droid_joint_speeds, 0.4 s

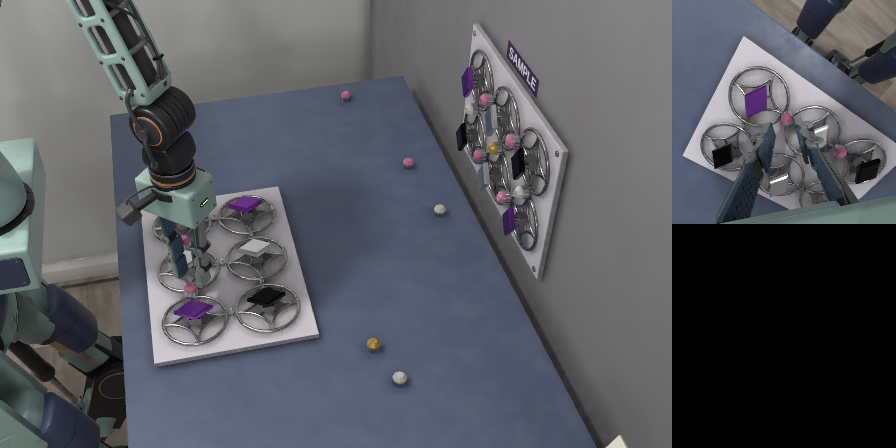R joints -12 19 -29 143 25 22 -88, 312 -74 74, 1 0 -100, -76 66 0, 30. Torso joints 380. Base. Camera 339 -1037 1010, 15 73 -67, 98 -22 -1

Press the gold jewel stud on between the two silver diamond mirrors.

[0.19, 0.33, -0.08, -0.72, 0.03, 0.47, -0.09, 0.74, -0.002, 0.000, 0.000, 0.000]
